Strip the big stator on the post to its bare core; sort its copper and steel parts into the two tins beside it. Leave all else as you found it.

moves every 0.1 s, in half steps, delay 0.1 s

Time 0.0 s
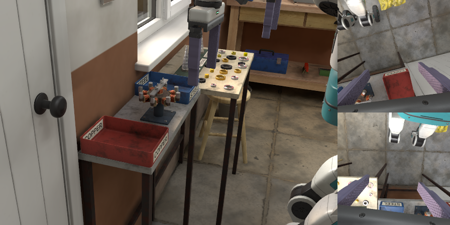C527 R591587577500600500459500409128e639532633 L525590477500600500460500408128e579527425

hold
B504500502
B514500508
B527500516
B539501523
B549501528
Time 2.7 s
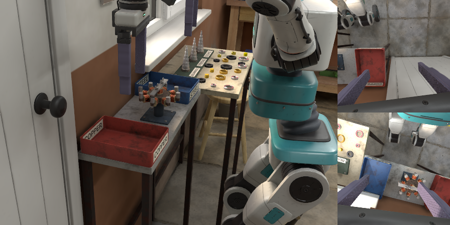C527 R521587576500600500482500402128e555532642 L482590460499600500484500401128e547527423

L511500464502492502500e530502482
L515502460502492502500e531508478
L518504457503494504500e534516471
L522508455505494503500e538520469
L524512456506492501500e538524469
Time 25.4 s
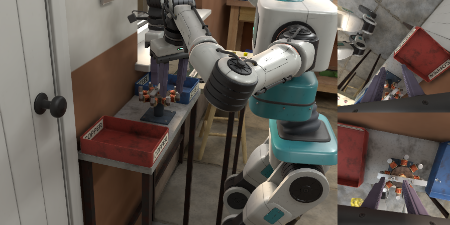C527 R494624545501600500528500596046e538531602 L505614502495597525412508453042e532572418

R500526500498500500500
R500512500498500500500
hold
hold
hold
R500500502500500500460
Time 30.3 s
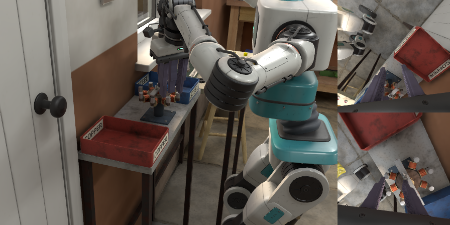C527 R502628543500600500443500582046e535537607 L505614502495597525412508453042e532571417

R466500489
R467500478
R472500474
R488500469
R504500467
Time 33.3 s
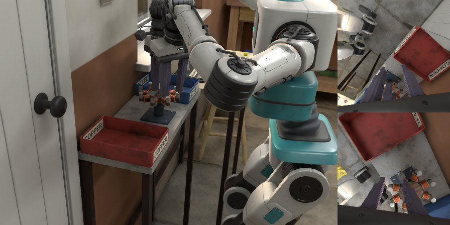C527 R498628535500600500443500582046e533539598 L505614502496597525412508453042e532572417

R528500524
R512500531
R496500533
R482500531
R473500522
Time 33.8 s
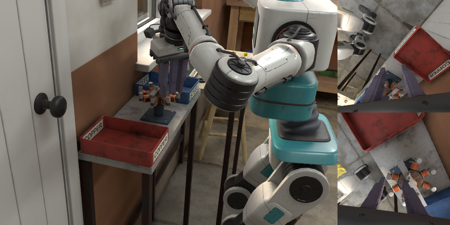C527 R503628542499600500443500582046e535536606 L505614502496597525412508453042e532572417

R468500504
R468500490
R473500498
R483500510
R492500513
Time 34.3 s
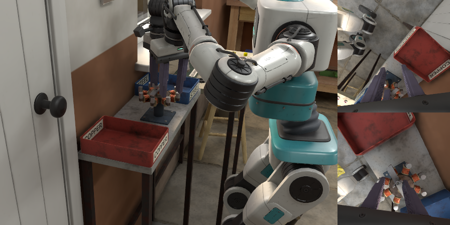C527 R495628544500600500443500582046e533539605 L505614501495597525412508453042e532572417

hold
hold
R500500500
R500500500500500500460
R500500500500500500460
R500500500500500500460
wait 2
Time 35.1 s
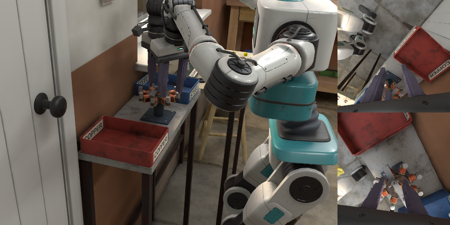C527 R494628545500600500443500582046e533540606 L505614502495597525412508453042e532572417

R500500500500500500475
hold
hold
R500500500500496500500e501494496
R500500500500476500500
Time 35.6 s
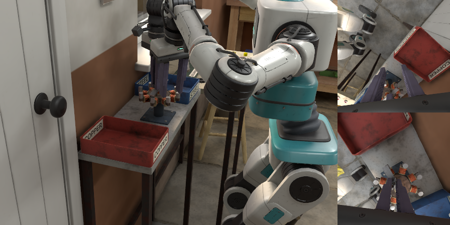C527 R494628545500600500443500582012e533540606 L505614502495597525412508453042e532572417

R500500500500452500500
R500500500500428500500
R500500500500412500500
R500500500500406500500
R500500500500406500500
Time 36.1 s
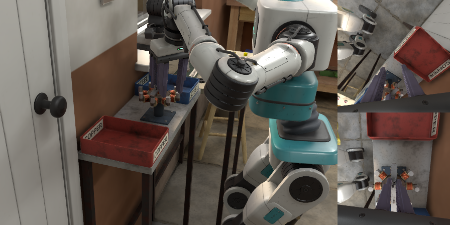C527 R494628545500600500406500534012e532542607 L505614502495597525412508453042e532572417

R500500500500406500500e497512505
R500500500500408500500
R500500500500420500500
R500500500500440500500
R500496500500466500500
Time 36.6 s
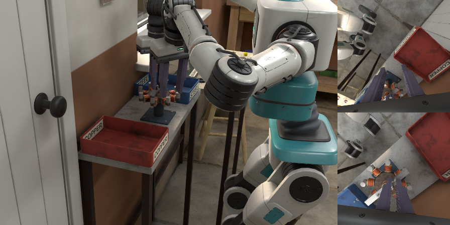C527 R494628545500600500411500454012e531547609 L505614502496597525412508453042e532572417

R500494500
R500494500
hold
hold
hold
R511482519500492500500
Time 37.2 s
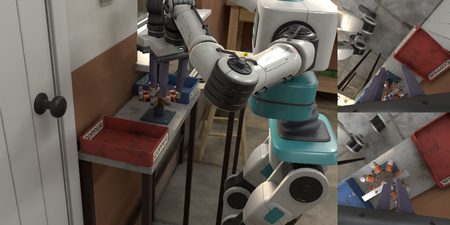C527 R494627545500600500416500446012e531547610 L505614502495597525412508453042e532572417

R524468543500484500500
R540476573500474500500
R551494594500464500500
R555508603500460498500e548500602
R557516605502458498500
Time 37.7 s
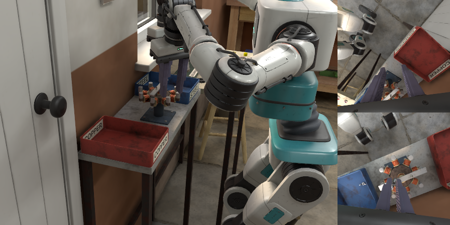C527 R502623560499600500428499431012e537545626 L505614502496597525412508453042e532572417

R556528601502460498500
R554544596502462498500
R549558588502466498500
R541566577502470500500e550534558
R527570551502480500500
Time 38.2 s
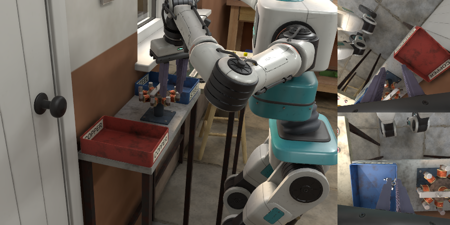C527 R517632587500600499458499409012e553552651 L505614502496597525412508453042e532572417

R513574524502490500500
R505572509
R500564502500500500500
R500550500
R500536500
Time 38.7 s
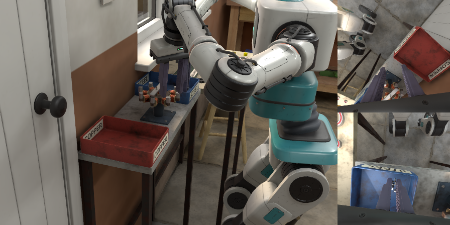C527 R521652594500600500467500406012e556561656 L505614502495597525412508453042e532572417

R500520500
hold
hold
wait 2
R498498500500500500526
hold
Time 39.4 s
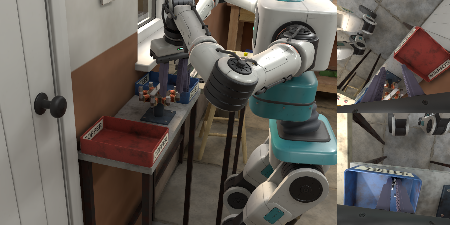C527 R521657594500600500467500406012e555563656 L505614502495597525412508453042e532572417

R500500500
hold
hold
hold
R500494500
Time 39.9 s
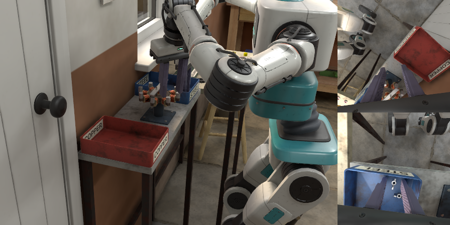C527 R521657594500600500467500406038e555563656 L505614502495597525412508453042e532572417

R500468500e506476501
R498436498500502500500
R495406491500512500500
R487392480500526500500
R474404457500550500500
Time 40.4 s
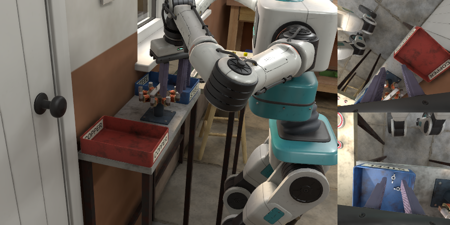C527 R520644593500600500463500407038e557556656 L505614502496597525412508453042e532572418

R461424439500574498500e458450445
R456440429500586498500e452450432
R456450427500588500500
R456464429500586500500
R454478430500586500500
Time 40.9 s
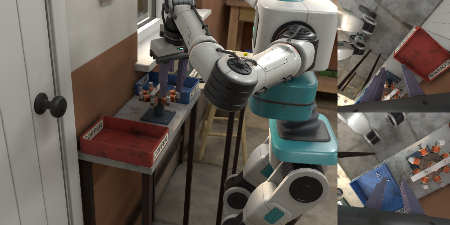C527 R510623577500600500413500451038e547544641 L505614502495597525412508453042e532572418

R454494430500588502500e463480424
R456506433498582502500e470486427
R469526452498560502500
R482546474498534502500
R493548491498514502500
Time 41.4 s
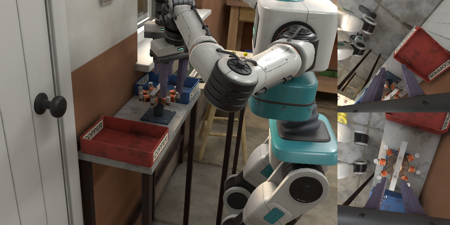C527 R499623560500600501403500523038e537540622 L505614501495597525412508453042e532572418

R498538498
R500522500500500500500
hold
hold
hold
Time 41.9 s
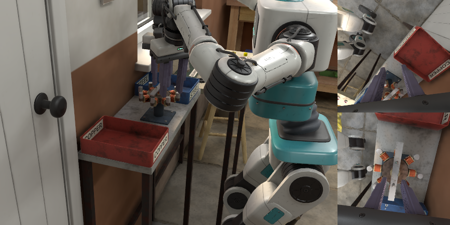C527 R498631558500600500404500529038e535544620 L505614502495597525412508453042e532572418

hold
R500500500500500500462
hold
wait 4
R500498500
R500494500
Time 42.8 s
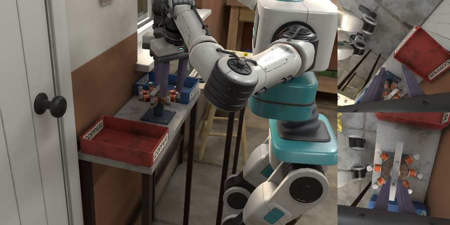C527 R498631558500600500404500529016e535544620 L505614502496597525412508453042e532572418

R500490500
R500484500
R500480500 L500500502498500500500
R500474500 L498502516
R501470504500496500500 L493504535496500499500
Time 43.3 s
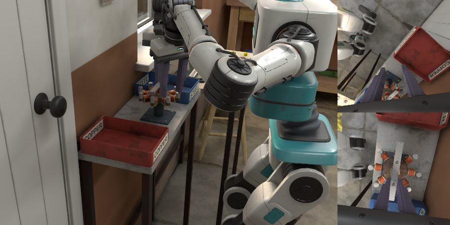C527 R498628558500600500404500529016e536542621 L505614502495597524412508453042e532572418

R506474527500478500500 L489508552492500499500
R511482553500458500500 L487508564490500499500
R519492578500440500500 L486508575490500499500
R523502592500428500500e542512583 L486510577490500499500e443486587
R524508598500422498500e548518584 L486510577490500497500
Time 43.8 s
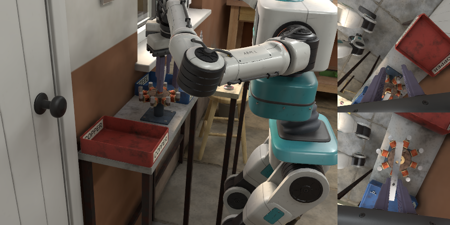C527 R500622569499600500400499500016e541542631 L503616517497599517412505453042e517571434

R524510600500420498500e551522578 L486508577490500497500
R524518600502420500500 L484510577490500499500
R524528600502422500500 L484510577490500499500
R524538598502422500500 L486510577490500499500
R521546594500424500500 L486512575492500499500
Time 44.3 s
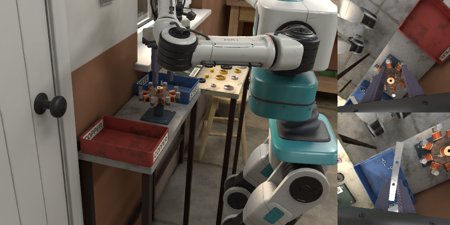C527 R507627597500600500427500432016e556549653 L499619538499600506412502453042e506568461

R508554576500440500500 L488522558494500499500
R493560553502460500500 L491534540496500501500
R484562528502480500500e494520501 L495538519
R483562510 L499538506
R490562501 L500536502
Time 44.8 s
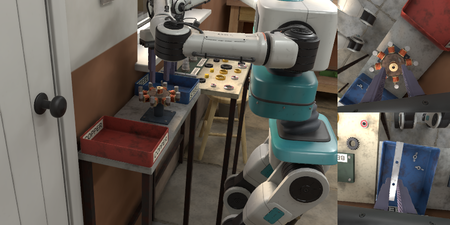C527 R508642615500600500467500406016e564559662 L496626552500600499412500452042e505569478

R498558500 L500534500500500500500
R500546500 L500528500
R500532498 L502522500
R500518500 L502514498
hold
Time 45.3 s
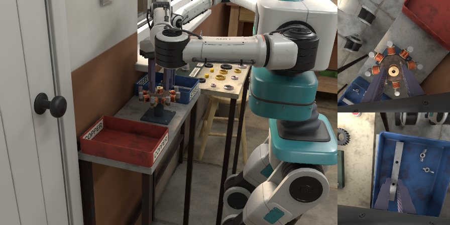C527 R507656615500600500467500406016e561564661 L496634552500600500412500452042e505574478

hold
hold
R500498498500500500513 L498498500500500500460
L498498500500500500460
R500500500 L500500502500500500460
hold
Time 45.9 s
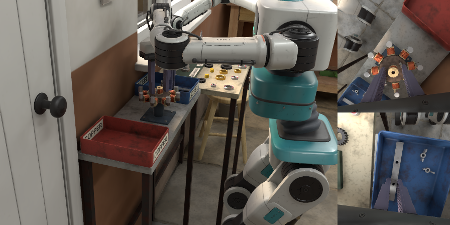C527 R507657615500600500467500406016e561565661 L496635552500600500412500452042e505574478

hold
L500500500500500500475
hold
hold
R500486500 L500496500
R500462500 L500492500
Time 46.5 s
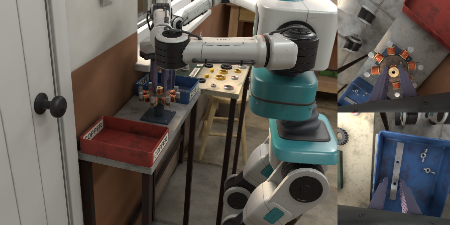C527 R507657615500600500467500406029e561565661 L496635552500600500412500452025e505574478

R499434496500502500500 L500482500
R499412492500504500500e508462499 L500474500
R496410472498514500500e496456488 L500468500
R490426441496532501500e491476491 L502466500e500476502
R483444418494544499500e459470463 L498464488500504500500
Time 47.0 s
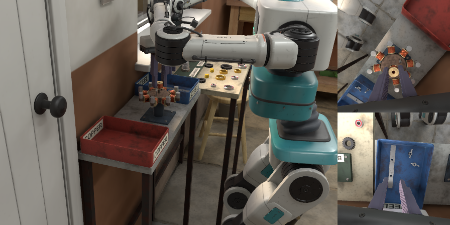C527 R506636610499600499459498409029e563557660 L496629552500600500412500452025e505572478

R481456406494550497500e449464453 L493460467500512500500
R478460400494554499500e450466448 L489470435500522500500
R480464400492554499500e454470446 L485490405500530498500
R480468400492554499500 L480506388500536498500
R480478396492556497500 L480516382500538500500
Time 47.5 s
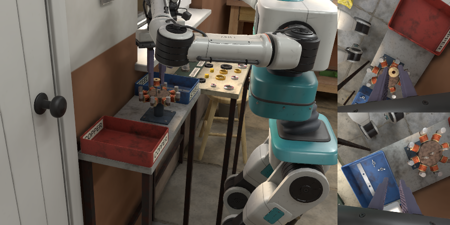C527 R500625584498600493421494440029e550548648 L493622536500600500405500470025e506568466

R477486394490556497500 L480522384498538500500
R480494396490556497500 L480528386498538500500
R480500396489558495500 L480530388498538498500
R479500394489558495500e465490424 L480532388498538500500e551508416
R478502396489556495500e471490421 L481534390498536500500
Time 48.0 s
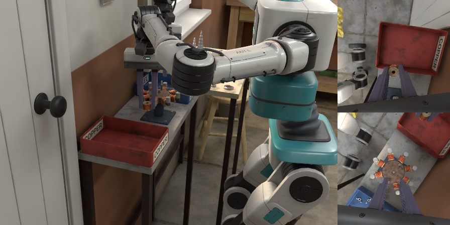C527 R495622555496599486401495490029e538545629 L488629503500600500400500506025e515573438

R478504400489554493500 L484540395500534500500
R483516420491544495500 L485550417500528500500
R491536453494526499500 L491562451498518500500
R496550482498512500500 L497570480498508500500
R497550496498504500500 L497568494
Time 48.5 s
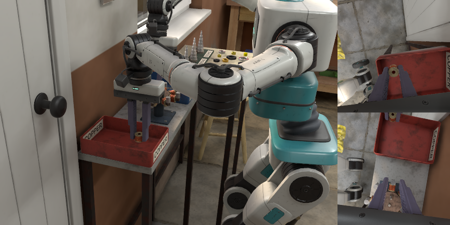C527 R491628534494598482404500528029e532546611 L484643482500600500405500531025e528577422

R500544500 L498558498
R500536502 L500544502
R500524502 L500528502
R500510500
R500502500 L500502500
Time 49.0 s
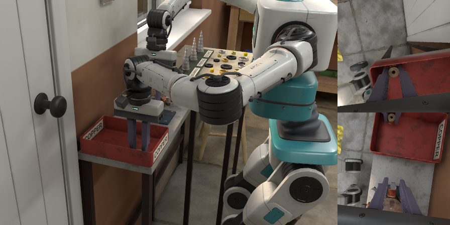C527 R490638534494598481404500529029e530551610 L484656482500600500405500531025e529582422

hold
hold
R500500500500500500471 L500498500500500500510
L500498500500500500509
hold
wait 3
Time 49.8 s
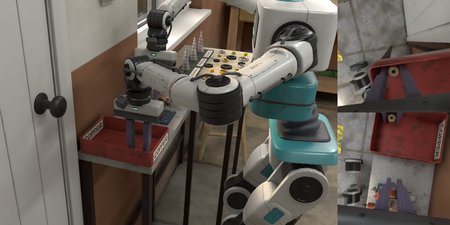C527 R490638534494598481404500529014e530551610 L484656482500600500405500531034e529582422

R500496500
R500490500
R500482500 L500488500
R500474500 L502464500
R500468500 L502440502e498472498
R500468502 L501420506
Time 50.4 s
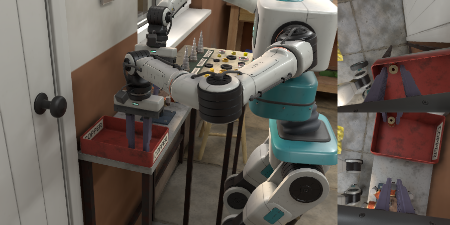C527 R490634534494598481404500529014e530550610 L484650482500600500405500531034e529581422

R500458502 L504418526
R501440506 L508432555
R505444534504500501500 L511448577
R511472579511500505500e527468551 L512462589500498500500
R513494611513500506500e536470570 L513470593
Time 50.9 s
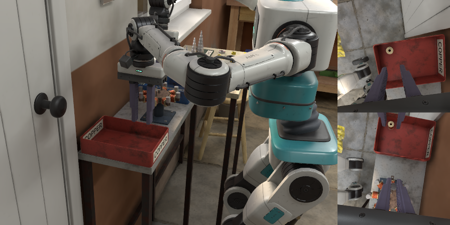C527 R491621539492598483404498529014e533543613 L486632495500600500405500531034e522575428

R514500619513500506500 L513470595
R517504621515502506500 L513472595e458484574
R517508621515502506500 L513472593e464478578
R516518617515500506500 L513476595500498500500
R514534613515502506500 L513484597
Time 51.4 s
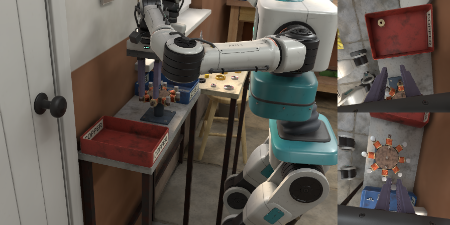C527 R495622572485599496405487529014e545538634 L489624521500600499405500530034e510571448

R512552601513502504500e533512550 L509502582
R512566587511500505500 L506526556
R509572563508500503500 L504544532
R505576534 L504548512
R500574514502500502500 L500546502
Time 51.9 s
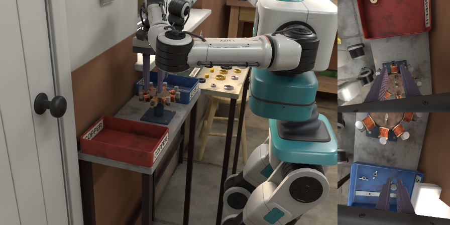C527 R498639596482598505406481528014e553543648 L492629538500600499404500529034e506571465

R499568504502500502500 L498544498
R502556500e484538500 L500540498
R500544498e488538504 L500534498
R500528500 L500522500
L500510500
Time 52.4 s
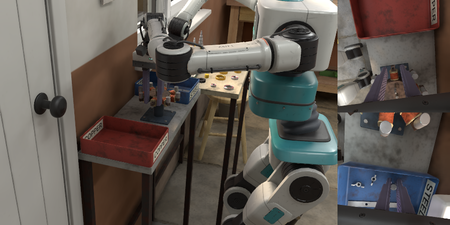C527 R498655597481598506406480528014e549553648 L491640538500600499404500529034e506577464

hold
hold
hold
R500500500500500500516 L500500500500500500466
hold
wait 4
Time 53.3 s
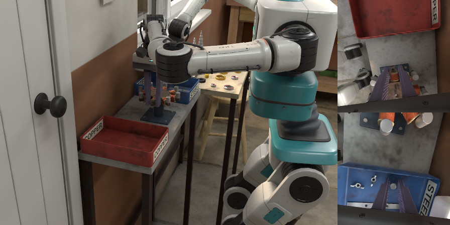C527 R498655597481598506406480528030e548554648 L492641538500600499404500529021e506578464

R500492500 L497500496
R500476500 L496498488
R500458498 L493498477
R500444498 L489500467
R501434492500500498500 L487500461
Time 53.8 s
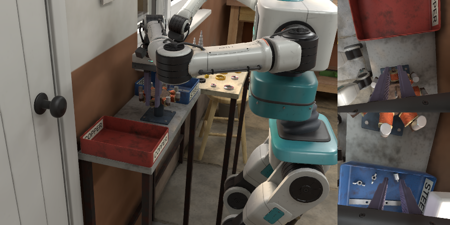C527 R498650597481598506406480528030e550552649 L491641536500600500404500529021e506578462

R501432482497500496500 L486500459
R503440463497500492500 L489500465
R505452447498500488500 L492500475
R507464434498500486500e467478452 L484496474
R509470430496500484500e467482450 L470490460
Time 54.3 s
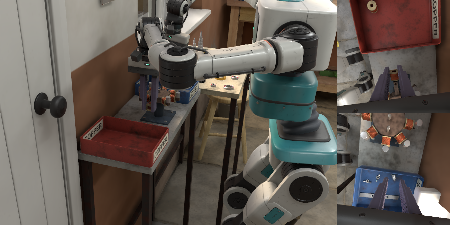C527 R499633589486599504405486528030e550545645 L488641527500600500404500529021e508578455

R507476430494500485500 L453482440
R507486434494500487500 L439480422e517480451
R505502451497500490500 L446500429
R502520473499500494500 L468538458
R501532492 L488566484
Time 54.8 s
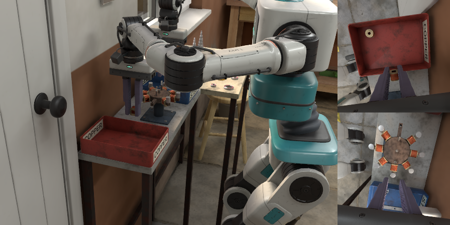C527 R501629571499600500404499529030e541544633 L476638511500600500404500529021e512575445

R500534500 L495570497
R500528500 L500560500
R500524500 L500546500
R500518500 L500530500
hold
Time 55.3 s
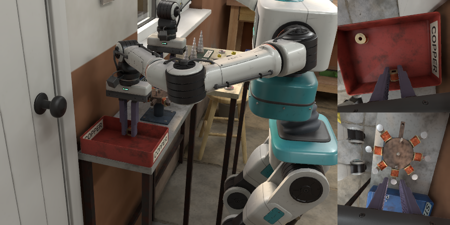C527 R501637570500600500404500529030e539547631 L474654508500600499404500529021e513583444

hold
hold
hold
L500500500
hold
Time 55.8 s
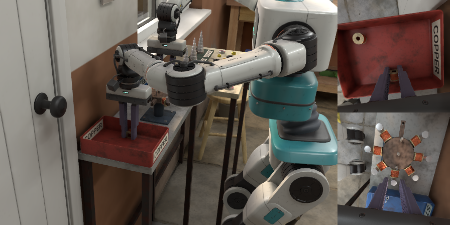C527 R501638570500600500404500529030e539548631 L474656508500600499404500529021e513584444

hold
hold
R500500500500500500470 L500500500502500500511
hold
hold
hold
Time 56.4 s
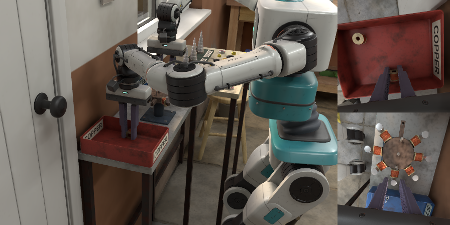C527 R501638570500600500404500529026e539548631 L474656508500600500404500529028e513584444

hold
hold
L500500500
R498496500 L500482500
R498492500 L500452500
R498482500 L503422506
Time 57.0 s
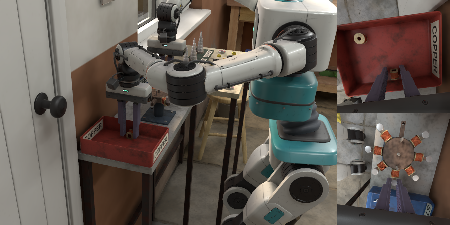C527 R501637570501600500404501529014e539548631 L474653508500600500404500529032e513583444

R498474500 L508400517e491454509
R498468500 L520402540e487452522
R500466500 L529418567502500498500
R502474516500492502500 L538436588504500497500
R500482540501478506500 L544448597506500497500
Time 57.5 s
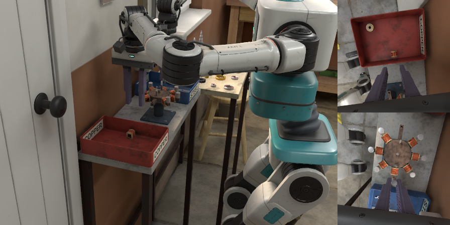C527 R501630570500600500404499528014e540545632 L479629520500600502404500529032e510573449

R499496569503462508500e535496552 L546466603
R498510591508448511500 L547482607504500499500
R498520603510440513500 L547494609506500499500
R498522605512440513500 L549498608508500497500e493494582
R497528597512444511500 L547506605506500497500
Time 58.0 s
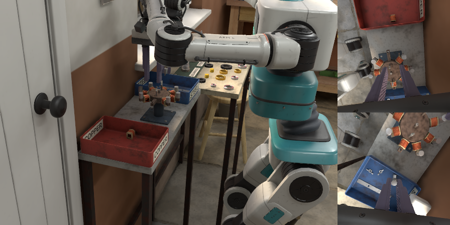C527 R501632593489599503402489484014e551546647 L492622549502600506404500529032e505569470

R497536583511452509500 L542512597506500499500
R498550559509466507500e528522528 L532528570
R500560528506484503500 L515546532
R499560506 L503556508
R498556500500498500500 L500556500
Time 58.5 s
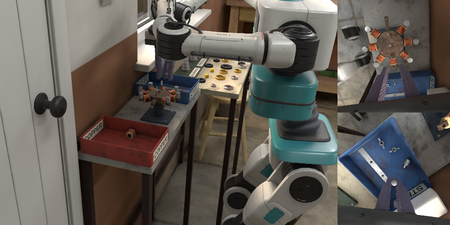C527 R500644609481598506413486453014e561553658 L501630567503600509404500529032e505572487

R500548500 L500550500502500500500
R500536500 L500540500
R500522500 L498526498
hold
hold
